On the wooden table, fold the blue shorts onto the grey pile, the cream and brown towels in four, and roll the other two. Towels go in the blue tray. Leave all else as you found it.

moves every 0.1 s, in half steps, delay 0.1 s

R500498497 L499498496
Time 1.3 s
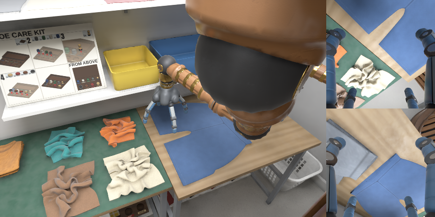C539 R639675469500600500407500464195t500390679i609500679m500609679r391500679e705610389 L506676448500600500593500536196t500610679i610500679m500390679r390500679e571611367

R501490496501506501500 L497492491501508501500
R504480490503516503500 L493480482501522504500
R509474486503520503500 L492472474501532504500
R510472485503522503500 L492472472501532504500
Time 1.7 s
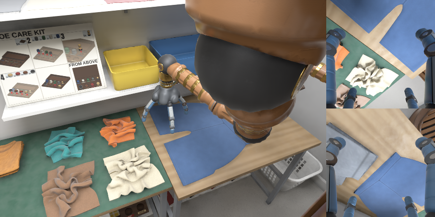C539 R640672469499600501404499472195t500390679i609500679m500609679r391500679e705611387 L505673446498600501597502525196t500610679i610500679m500390679r390500679e571613364

R509472486501522504500 L492474472501532504500
R509474486501522504500e506500486 L492474474501532504500
R509474489503522503500e521486493 L492474474500532506500
R509472489503522503500e531476498 L490474473500532506500
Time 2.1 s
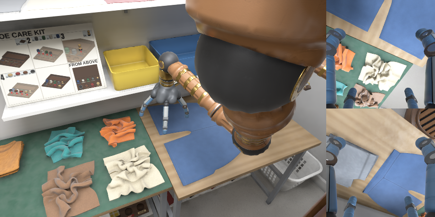C539 R642666466496600504401496489195t500390679i609500679m500609679r391500679e706612381 L504667441494600503600506499196t500610679i610500679m500390679r390500679e569618357

R509472486501522504500e533472499 L492474474500532503500
R510474487501522504500e534472498 L492474474500532503500
R510474487503520506500e534470498 L492474472501530504500
R509472486503520506500e533470496 L490474473501530504500
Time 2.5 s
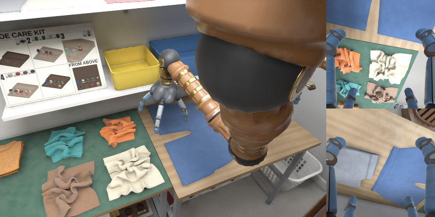C539 R645661464494600507400494506195t500390679i609500679m500609679r391500679e713607380 L502661435491599505596510474196t500610679i610500679m500390679r390500679e566623351

R509470486501522504500e531468498 L490472473501532504500
R509472486501522504500e523478495 L490474473500532506500
R509474486501522504500e519484490 L490474473500532506500
R507474487501520504500e523478492 L490474473500532503500
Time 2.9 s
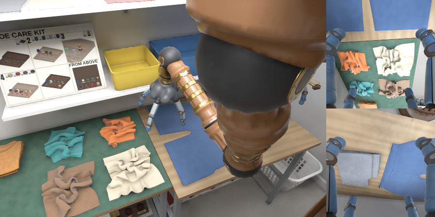C539 R647655462492599510403490523195t500390679i609500679m500609679r391500679e720601378 L500655430489599509586514451196t500610679i610500679m500390679r390500679e561627345

R509474489501520504500e521480490 L492474474500532503500
R510474487503522506500e510496482 L492474474501530504500
R509472486504522504500e510494482 L490474473501530504500e496506490
R509472486503522503500e520478492 L492472472501532504500e520494500
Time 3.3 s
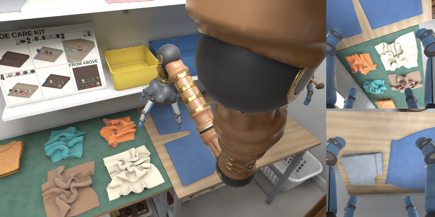C539 R649649460490599513409486539195t500390679i609500679m500609679r391500679e724598374 L498650425488598513571518431196t500610679i610500679m500390679r390500679e555631339

R510474487501522504500e520478492 L490472473501532504500e531488506
R509474486501520504500e516482490 L492474474500532506500e532486510
R509472486501520504500e521472493 L492474474500530506500e534484512
R507472487503522503500e520476492 L490474473500530506500e535484513
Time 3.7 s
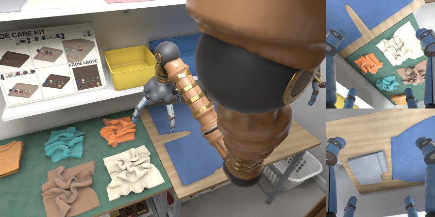C539 R651643457490598517417482554195t500390679i609500679m500609679r391500679e728594371 L497643420488598517550521416196t500610679i610500679m500390679r390500679e560630339

R507474487503522503500e509494486 L492474472500532506500e535482516
R509472486503522506500e510492485 L489474472500530506500e534478520
R509472486503522506500e520474489 L490474473500530506500e535476524
R509474486503520503500e517474492 L492474474500532506500e535472527
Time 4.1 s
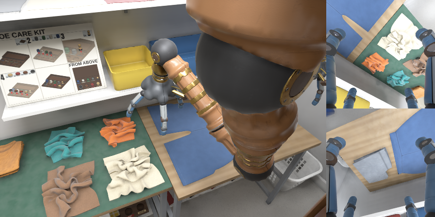C539 R654637455490597521429478567195t500390679i609500679m500609679r391500679e732590368 L495638414489597521527523406196t500610679i610500679m500390679r390500679e568626342

R509474486503520503500e507492487 L492474474500532506500e535470530
R507472487501522504500e506494486 L490472473500530506500e535466533
R504480490501516504500e507490493 L492480477500522503500e525474526
Le510488513
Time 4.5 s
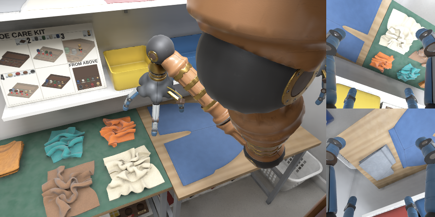C539 R656632453491597524441475577195t500390679i609500679m500609679r391500679e734587365 L493632409491597524502525403196t500610679i610500679m500390679r390500679e575620348

hold
hold
hold
hold
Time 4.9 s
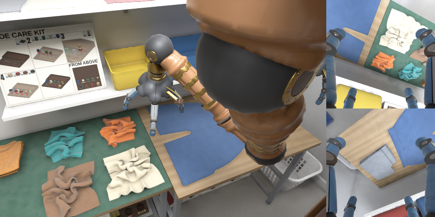C539 R656632453491597524442475578195t500390679i609500679m500609679r391500679e735586365 L493632409491597524501524403196t500610679i610500679m500390679r390500679e576619349

R499496496 L499498496
R499496493e504492501 L497496494
R499496493
hold
hold
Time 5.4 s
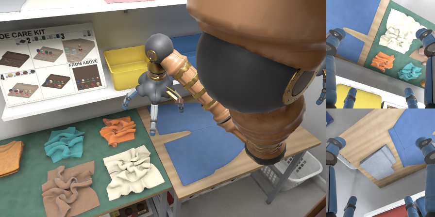C539 R656631452491597524442475578195t500390679i609500679m500609679r391500679e736585365 L493631408491597524501524403196t500610679i610500679m500390679r390500679e576619350

Lt500499500i497500500m500503500r503500500
Lt500495501i492500502m500508502r508500502
Lt500474508i483500505m500517505r517500505
Lt500474507i483500504m500517504r517500504
Lt500474506i483500504m500517504r517500504
Lt500473503i483500503m500517503r517500503
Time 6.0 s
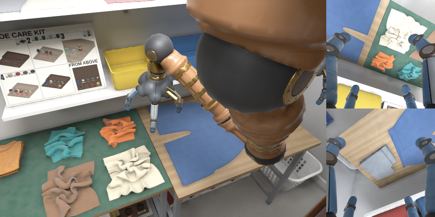C539 R656631452491597524442475578195t500390679i609500679m500609679r391500679e736585364 L493631408491597524501524403165t500589685i595500683m500405683r405500683e576619350

Lt500473501i483500502m500517502r517500502
Lt500476499i483500501m500517501r517500501
Lt500484498i483500500m500517500r517500500
Lt500488497i483500500m500517500r517500500
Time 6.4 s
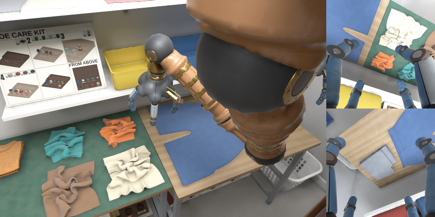C539 R656631452491597524442475578195t500390679i609500679m500609679r391500679e736585364 L493631408491597524501524403113t500557688i575500685m500425685r425500685e576619350

Lt500489496i483500499m500517499r517500499
Lt500490495i483500498m500517498r517500498
Lt500490494i483500497m500517497r517500497
Rt500500499i499500499m500499499r501500499 Li484500496m500516496r516500496
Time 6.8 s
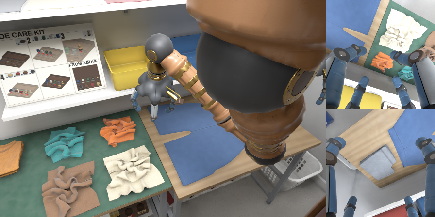C539 R656631452491597524442475578195t500390679i609500679m500609679r391500679e736585364 L493631408491597524501524403077t500541683i555500685m500445685r445500685e576619350

Rt500514504i483500505m500483505r517500505 Li484500496m500514496r514500496
Rt500526508 Li484500495m500510497r510500497
Rt500526507i483500504m500483504r517500504 Li485500494m500506498r506500498
Rt500527504i483500503m500483503r517500503 Li485500494
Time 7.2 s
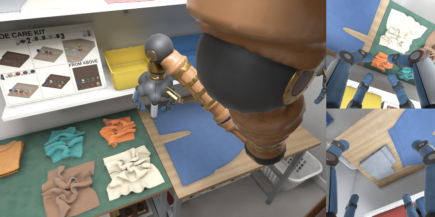C539 R656631452491597524442475578175t500403683i598500682m500598682r402500682e736585364 L493631408491597524501524403053t500535679i535500680m500463680r463500680e576619350

Rt500522502i483500502m500483502r517500502 Li485500493m500501499r501500499
Rt500519501i483500502m500483502r517500502 Li486500492
Rt500514499i483500501m500483501r517500501 Li486500492
Rt500509498i483500500m500483500r517500500 Li487500491
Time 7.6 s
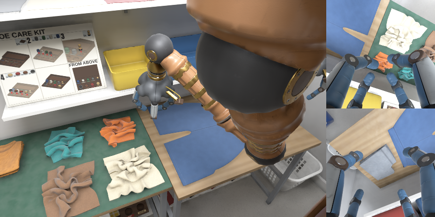C539 R656631452491597524442475578124t500434688i578500685m500578685r422500685e736585364 L493631408491597524501524403050t500535679i517500672m500466679r465500679e576619350

Rt500508497i483500499m500483499r513500499 Li487500490
Rt500509496i483500498m500484498r510500498 Li488500490
Rt500510496i483500498m500487498r507500498 Li489500491
Rt500511495i483500497m500490498r506500498 Li490500492
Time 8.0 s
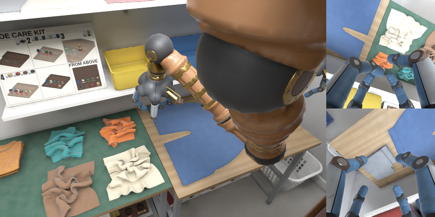C539 R656631452491597524442475578091t500447684i558500685m500558685r439500685e736585364 L493631408491597524501524403050t500535679i501500660m500465679r465500679e576619350

Ri484500496m500493497r506500498 L499500496i491500493
R497502497i484500496m500495498r506500498 L499504496i491500493e507500502
R497510497t500501499i484500494m500495497r506500497e500512503 L499512496i492500493e506508503
R500520497i485500494m500495497r505500497e500522503 L499520499i492500493e501520501
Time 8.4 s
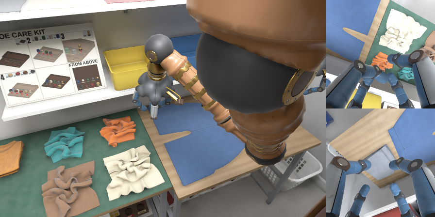C539 R656632452491597524442475578070t500457679i538500681m500547682r447500682e736585365 L493632408491597524501524403050t500535679i490500651m500465679r465500679e577619350

R500528497i485500494r504500498e500530503 L499528499i492500493e501530501
R497534497i486500493r502500499e500536503 L499536496e503536500
R497542497i486500492e499540501 L499544496e501540496
R499550496i486500491e497544497 L497550497e503542492
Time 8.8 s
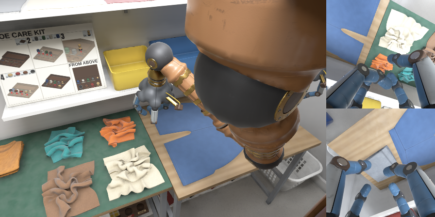C539 R656638452491597524442475578065t500458679i519500674m500542679r452500679e736592365 L493638408491597524501524403050t500535679i481500643m500465679r465500679e577625350

R499544496i487500491e499542499 L497544497e501540496
R500536497i487500490e500538503 L500536497e500538500
R500534497i488500490e500538503 L500536497e501538501
R500536497i489500491e500540503 L499538496e503540500
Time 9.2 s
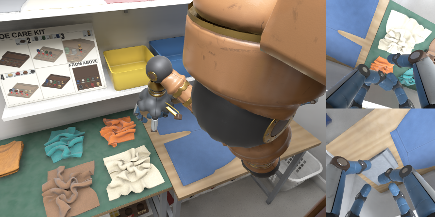C539 R656649452491597524442475578065t500458679i503500662m500542679r452500679e735601364 L493648408491597524501524403050t500535679i480500642m500465679r465500679e577634349

R500538497i490500492e499542501 L499540496e501540499
R499536496i491500492e500540503 L497538497e500538500
R499538496i491500493e500538503 L499538499e500538500
R497538497i492500493e500538503 L500538497e503538500
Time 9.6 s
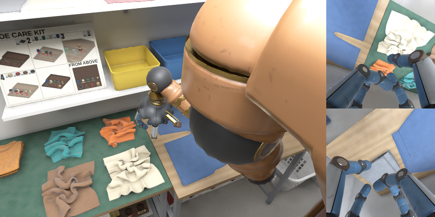C539 R656657452491597524442475578065t500458679i490500652m500542679r452500679e735610364 L493657408491597524501524403050t500535679i480500642m500465679r465500679e577643349

R499536499i492500493e500540503 L499536496e501538501
R500536497i494500494e499540501 L497538497e500540500
R499536496e499540501 L499540499e500540500
R499538496e500540503 L500540497e503540500
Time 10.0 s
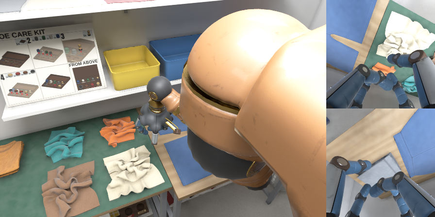C539 R656666452491597524442475578065t500458679i481500644m500542679r452500679e735619364 L493666408491597524501524403050t500535679i480500642m500465679r465500679e577652349

R499538499e500540503 L499538496e501540501
R499538499e500540503 L497538497e501540501
R499538496e499540501 L499540499e501540499
R499538496e499540501 L500540497e501540499
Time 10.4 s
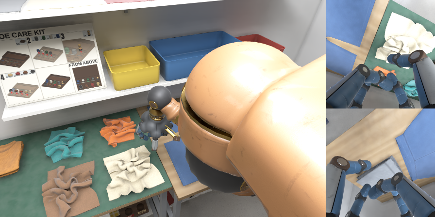C539 R656675452491597524442475578065t500458679i480500642m500542679r452500679e735628364 L493675408491597524501524403050t500535679i480500642m500465679r465500679e577661349

R499538499e500540503 L499538496e501538501
R499536499e500540503 L497536497e501538501
R500536497e499538501 L499538499e500538500
R499536496e500538500 L500538497e501538499
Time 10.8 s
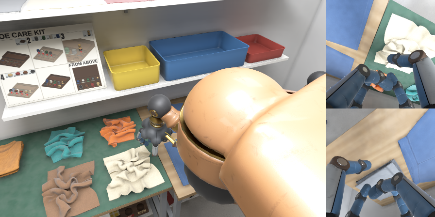C539 R656684452491597524442475578065t500458679i480500642m500542679r452500679e735637364 L493684408491597524501524403050t500535679i480500642m500465679r465500679e577670349

R499536496e500538503 L500538497e503538500
R500536497e500540503 L499538499e501538501
R499536499e500540503 L497536497e500538503
R499532499e500536506 L499530496e499538504
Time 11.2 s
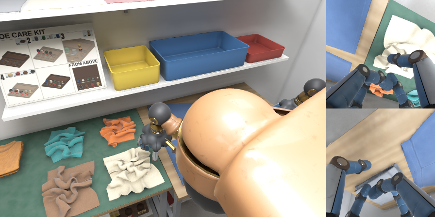C539 R656693452491597524442475578065t500458679i480500642m500542679r452500679e735645364 L493693408491597524501524403050t500535679i480500642m500465679r465500679e577679349

R499522499e501532507 L500524497e498534507
R499512496e501520504 L499516499e500520506
R499504496 Le501506501
R499500499
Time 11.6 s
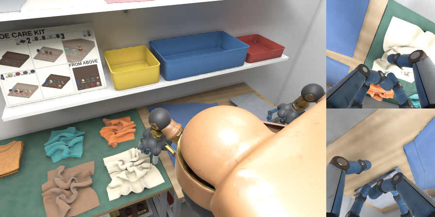C539 R656698452491597524442475578065t500458679i480500642m500542679r452500679e736652365 L493699408491597524501524403050t500535679i480500642m500465679r465500679e577686350

hold
hold
R482500507506488494500 L507500510501512507500e516496490
R466502517513476490500 L514498523504522516500e519502476
